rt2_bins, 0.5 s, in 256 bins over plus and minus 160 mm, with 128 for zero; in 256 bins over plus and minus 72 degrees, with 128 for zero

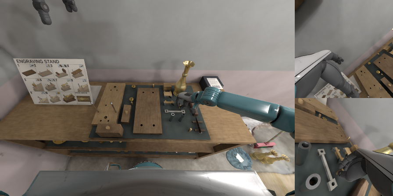R 483 -214 46, 0 0 -100, 87 49 0, 4, tips 15 37 124, 24 55 125, 6 57 125. L 450 217 520, 0 0 -100, -100 0 0, 96, tips 15 12 123, 21 -106 124, 4 -106 125. Base. Head 0 52. Camera 128 0 580, 61 0 -79, 0 -100 0

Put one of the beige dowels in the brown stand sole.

0 134 138 145 128 128 128 255 128 128 128 128 128 128 128 128 128 128 128 128 128 128 128 0 128 128 128 128 128 128 128 128 128 128 128 128 128 128
